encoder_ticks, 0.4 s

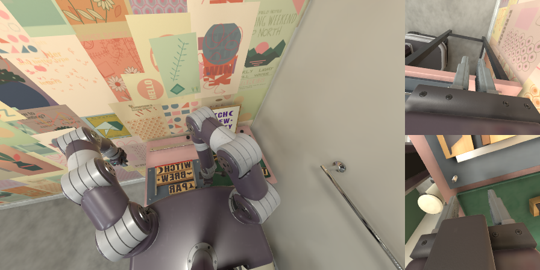R joints -26 43 41 114 -2 -18 -57, 259 -89 71, 0 1 -100, 100 -9 0, 58. L joints 28 60 22 69 0 29 -118, 468 409 84, 0 0 -100, 100 0 0, 17. Torso joints 891. Base. Head -12 54. Camera 14 -12 907, 57 -12 -81, -20 -98 0
1754,2533,2520,3343,2022,1839,1402,58,2370,2735,2300,2829,2051,2374,703,17,891,0,0,2048,1916,2667

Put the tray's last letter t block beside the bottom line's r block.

2122,2522,2558,3367,2044,1787,1050,58,2371,2734,2300,2830,2051,2373,702,17,891,0,0,2048,1916,2667
